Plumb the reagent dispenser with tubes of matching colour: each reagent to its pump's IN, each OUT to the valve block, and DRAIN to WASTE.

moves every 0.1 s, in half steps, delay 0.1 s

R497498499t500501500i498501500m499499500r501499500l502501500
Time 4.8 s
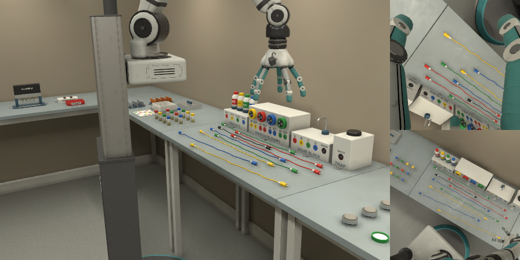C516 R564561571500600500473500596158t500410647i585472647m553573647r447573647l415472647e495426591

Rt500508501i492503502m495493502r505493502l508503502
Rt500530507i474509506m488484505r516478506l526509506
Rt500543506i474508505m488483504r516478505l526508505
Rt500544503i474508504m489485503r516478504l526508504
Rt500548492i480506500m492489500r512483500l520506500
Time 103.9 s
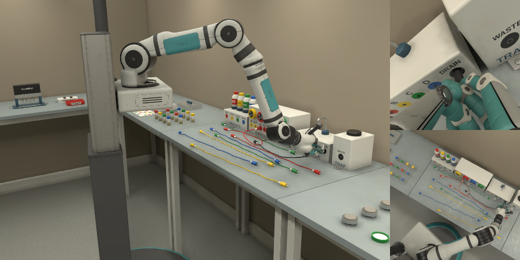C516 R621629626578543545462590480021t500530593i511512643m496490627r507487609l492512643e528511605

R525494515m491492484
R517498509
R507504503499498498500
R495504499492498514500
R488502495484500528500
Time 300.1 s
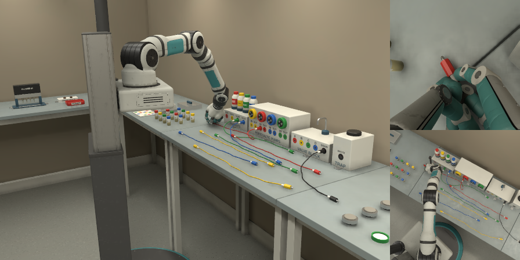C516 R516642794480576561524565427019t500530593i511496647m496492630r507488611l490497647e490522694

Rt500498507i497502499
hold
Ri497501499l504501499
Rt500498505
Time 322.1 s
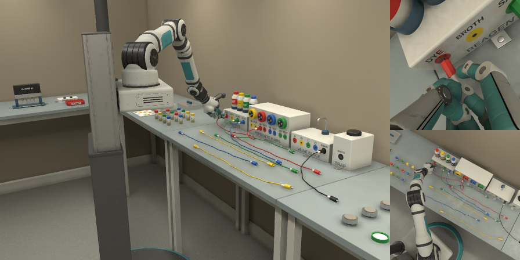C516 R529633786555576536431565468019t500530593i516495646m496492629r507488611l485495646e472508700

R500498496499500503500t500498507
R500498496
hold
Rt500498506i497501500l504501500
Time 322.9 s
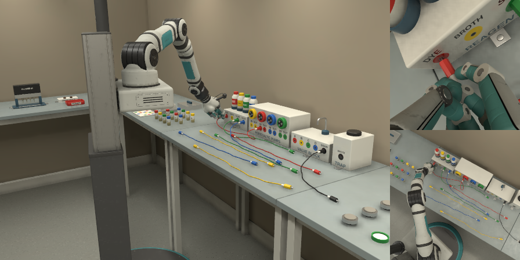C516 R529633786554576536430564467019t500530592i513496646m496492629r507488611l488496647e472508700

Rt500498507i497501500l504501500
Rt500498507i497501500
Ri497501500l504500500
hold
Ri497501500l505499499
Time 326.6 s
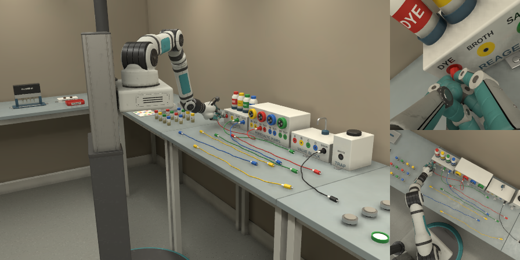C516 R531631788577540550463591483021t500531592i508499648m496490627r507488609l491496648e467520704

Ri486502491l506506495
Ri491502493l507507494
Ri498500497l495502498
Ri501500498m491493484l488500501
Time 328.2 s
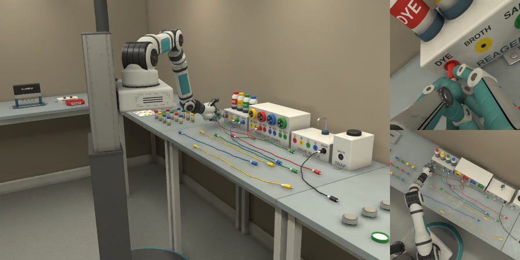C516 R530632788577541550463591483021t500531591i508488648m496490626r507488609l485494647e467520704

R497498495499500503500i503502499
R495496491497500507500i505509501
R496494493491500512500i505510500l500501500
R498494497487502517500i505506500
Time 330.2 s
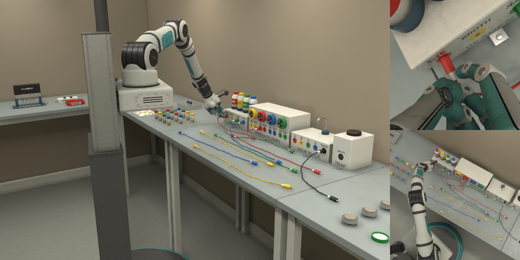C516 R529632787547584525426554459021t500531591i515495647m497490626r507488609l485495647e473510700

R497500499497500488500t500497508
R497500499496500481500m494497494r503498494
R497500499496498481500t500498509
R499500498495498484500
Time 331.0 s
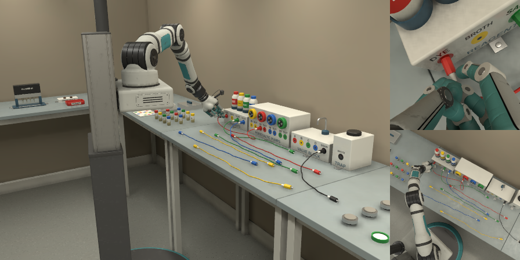C516 R529633787561576522437564455020t500531592i515495647m496491628r507488611l485495647e469514702

hold
Rt500497507
Ri496501500l504501500
hold
Rt500498508
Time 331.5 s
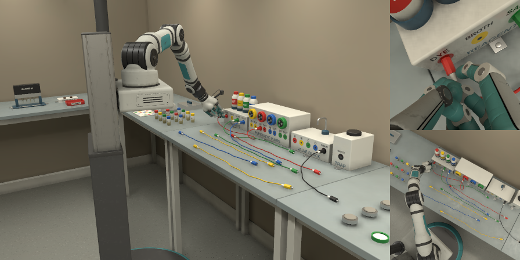C516 R529633787561576522437563455020t500530592i513496647m496491628r507488610l487496647e469514702

Ri497501500l504501500
Ri497501500l504501500
Ri497501499
Rt500497507i497501500l503501499
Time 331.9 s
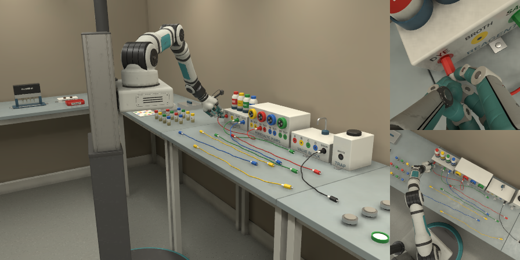C516 R529632787561576522437563455020t500531592i511497648m496491629r507488611l490497648e469514702

Rt500497506i496501499l504501498
Rl505502497
Ri495501499l507502496
Ri494501498l508502496
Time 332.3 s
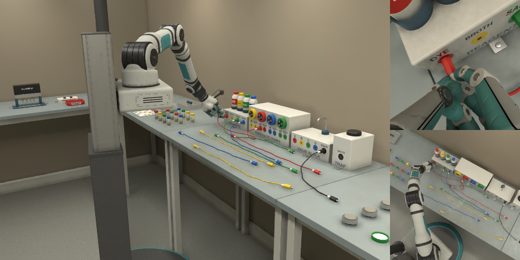C516 R529632787561576522437564455020t500530591i510497648m496491628r507488611l491497647e469514702

Rt500498508i493501497l508502496
hold
R501498497501500497500t500498508i490501493m491491483r505495482l508501495
R502498496509500483500i489500493r505495483
R503500498517500469500l509500494
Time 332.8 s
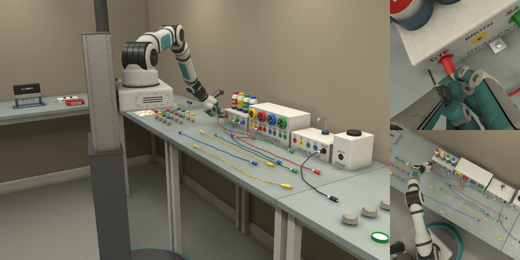C516 R529632787563575522438565456021t500531592i510498648m496490627r507488610l492499647e468515703

R504500500521500464500i487498492m491492484
R508498502521500464500i486497492l511497495
R513496506521500464500i484495492l513494495
R517494509518500468500
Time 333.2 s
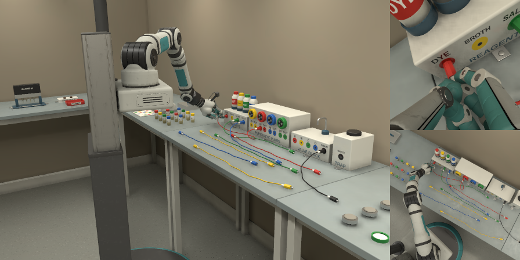C516 R530633787578554531457583466021t500531592i509501646m496490627r507488609l490502646e464522705

R522490513515500475500
R528488516510500482500i497493501m491493484l503490501
R535486519i495487501l503483501
R535486519i493483502m491493484l501481503
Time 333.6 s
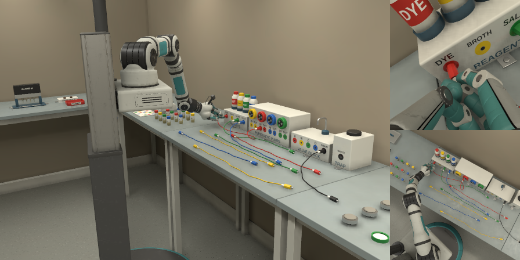C516 R530632788585539535470591473022t500531592i510505646m496489626r507487609l492507645e463527705

R534488517i493483502l498480504
Rl496480505
Rl495479505
hold
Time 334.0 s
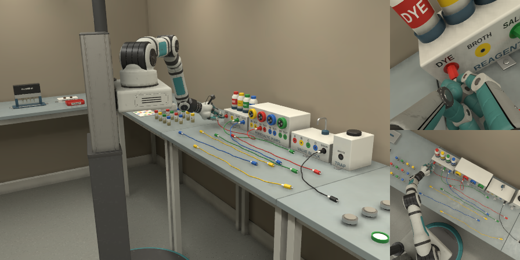C516 R531632788585539535470591472022t500531591i508506646m496490626r507488609l490507645e463527705

R528490516
R519492512
R508492505497500511500
R497494499488500526500
R497492499488500526500i499494498l505494499
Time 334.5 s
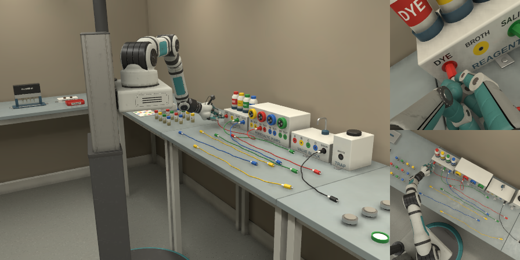C516 R530632787582548532462587468022t500531592i508500648m496489626r508487609l486491650e464522705

Ri503491499l513506494
R500494500i506490501m491493484l511511494
Ri502491498l513515491
Ri504492499l507510494
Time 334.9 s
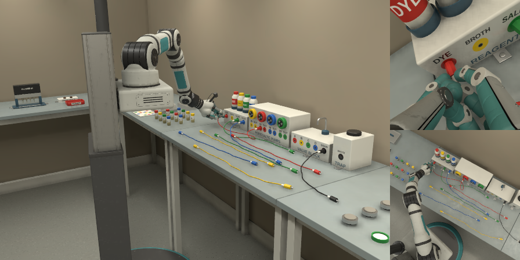C516 R529632787579553531457584466022t500531591i512493648m496489626r507488609l493495647e464519705

Ri502501499l502503497
Ri502505501l497495501
Ri500506501l493487503
Rl490481504
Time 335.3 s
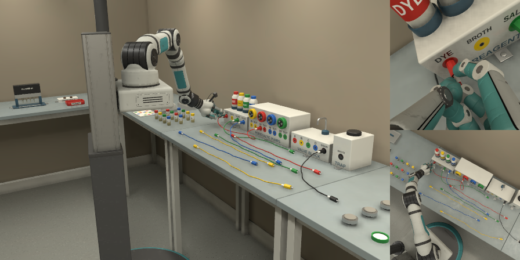C516 R529632787579553532457584466022t500531592i514492647m496489626r508487609l493498646e464519704

Ri499502500m491493483l492488503
Rl496500501
Ri501500499l499509499
Rl500510498
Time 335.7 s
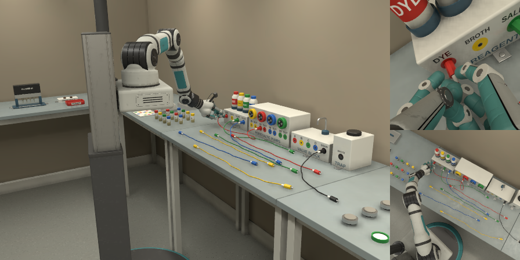C516 R529632787579553531457584466022t500531591i513495647m496489626r507488609l484486649e464519704

hold
Ri502500500l500503499
hold
Rl500501500
hold
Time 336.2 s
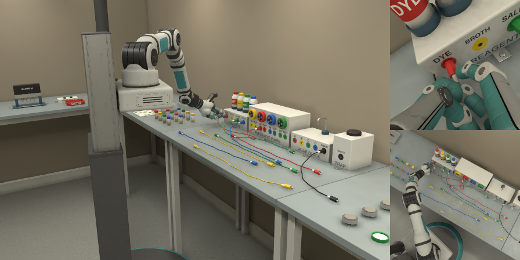C516 R529632787579553531457584466022t500531592i515495646m496489625r508487609l485494647e464519704

R489488490498498501500
R475474482494494501500
R464462475485482506500
R460460468475468513500
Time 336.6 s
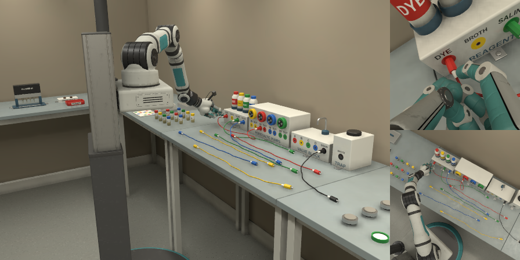C516 R525628784575557533457581459022t500531591i515495646m497489626r508488609l485495647e463511703

R476464452467458515500
R499476431463454520500
R522488412462454523500
R540496399466454525500
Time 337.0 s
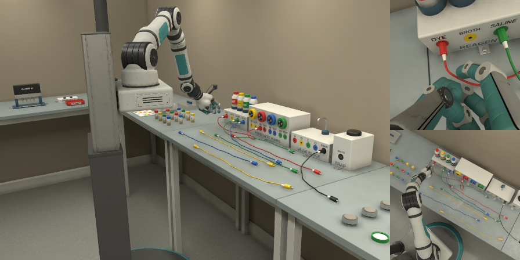C516 R523623771555575538466561428022t500531591i515495646m497489625r508487609l485495647e469492694

R543500407474460523500
R532500429484470516500
R523502445490478511500
R520502448492480510500
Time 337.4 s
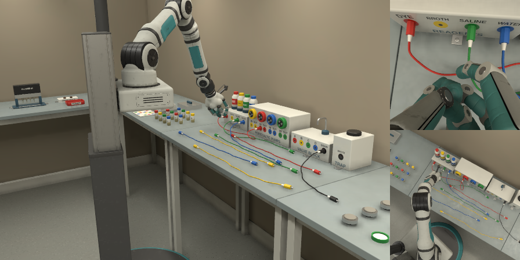C516 R529624756536586537478546414022t500531590i515495646m497489625r508488609l485495647e480484684

R522502447491480512500
R531504430493472516500
R544504409498462520500
R550506389503456521500
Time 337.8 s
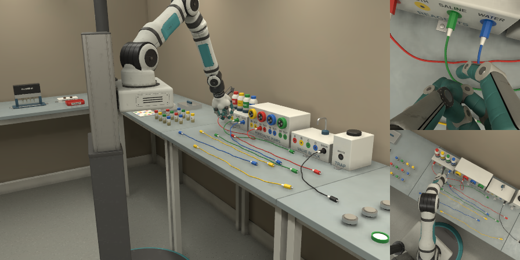C516 R537625740515591540494541409022t500531591i515495646m497489625r508487609l485495647e490482676

R556508376512450523500
R557512373516448523500
R549518387521450520500
R536524416524452513500
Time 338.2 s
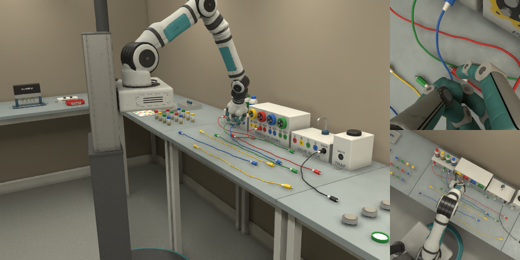C516 R546628717488586550517551416022t500531591i515495646m497489625r508488609l485495647e508487659

R517532458524456509500
R502534492519464505500
R495528508513474502500
R495518508507484500500
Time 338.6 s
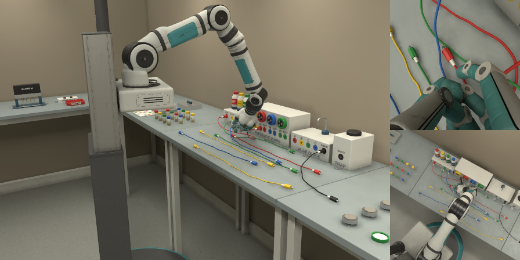C516 R548634713470578555535563431022t500532591i515495646m497489625r508488608l485495647e517499655

R497506502504492500500
hold
hold
hold
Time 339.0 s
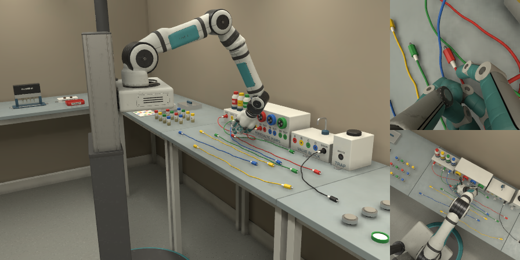C516 R547635714468577556538564433022t500531590i515495646m497489625r508488608l485495647e518501655

hold
hold
R500498500
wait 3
R500514496500502500500m494498493r503498493
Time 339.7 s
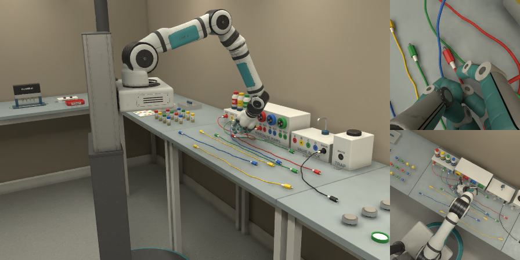C516 R548636714468577556538564433022t500532591i515495646m497489625r508487608l485495647e518501655

R499530494500504500500m494498494
R498534497
R495524503r503498493
R489514513t500496507m494497493r503498493
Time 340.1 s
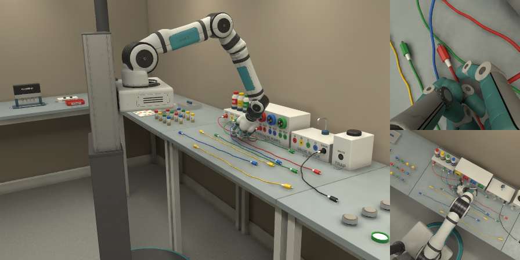C516 R548641714469577556537564433021t500531591i515495646m497491627r507488610l485495647e519506656

R487502522m494497494
R486496523
R484494521
Rr503498493
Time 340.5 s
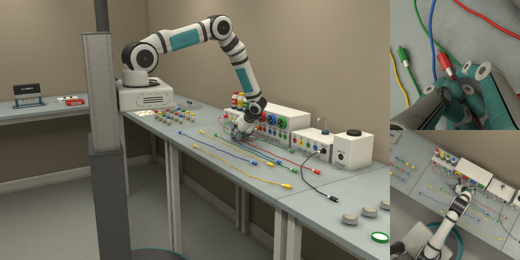C516 R545642718469577556537564433020t500530590i515495646m497491627r508488610l485495647e518506659

R497496502t500497509
hold
Rt500498509
Ri496501500l503501500
hold
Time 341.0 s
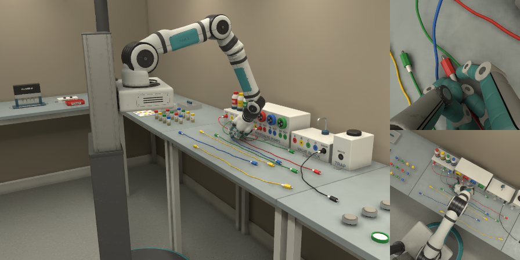C516 R544642719469577556537564433021t500531592i515495646m497491628r507488610l485495647e518506659

Rt500497507r503498493l503501500
Ri497501500l503501500
Ri497501500l503501500
Ri497502500l503501500
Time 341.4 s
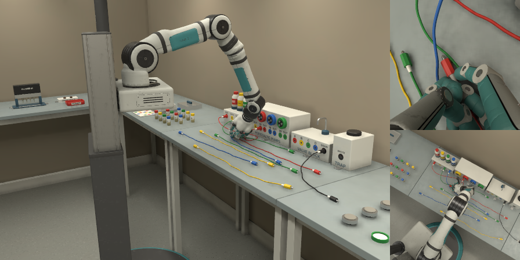C516 R544642719469577556537564433020t500531591i512496647m496491628r507488610l488496647e518506659

Ri497502500l504502500
Rt500497508i497502499l503501499
Rt500497509
Ri496502499l503501498
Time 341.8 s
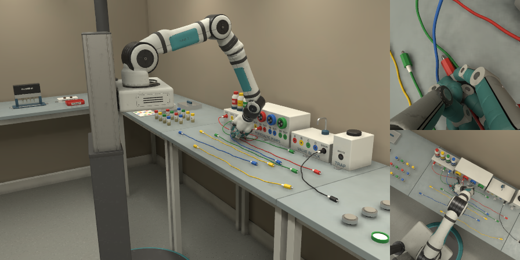C516 R544642719469577556537564433021t500531592i510496647m496491628r507488610l491497647e518506659

Rl504502497
Rt500497507i496502499l506502497
Ri494503497r503498493l507502496
Ri493503496l507501497
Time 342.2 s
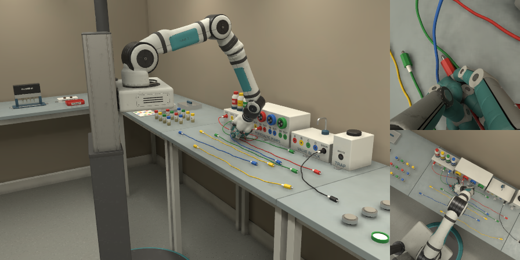C516 R544642719469577556537564433020t500531591i509497648m496491628r507488610l491498647e518506659

hold
R499498498
R499496498
R500494496
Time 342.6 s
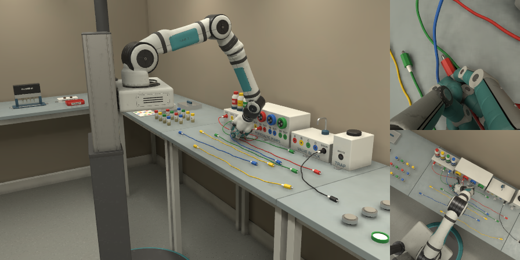C516 R544642719469577556537564433020t500530591i509498648m496491628r507488610l491498647e518506659

R501488495
R502482492
R502478492
R502474492
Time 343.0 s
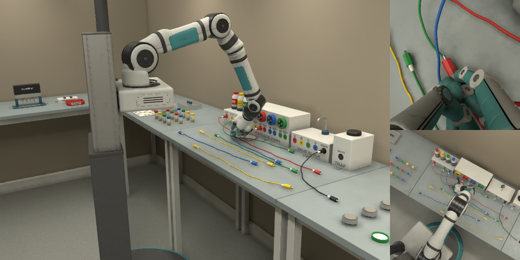C516 R545639718469577556537564433020t500530591i510499648m496491628r507488610l492498647e517504658

R501472495
R501474495
R500486496
hold
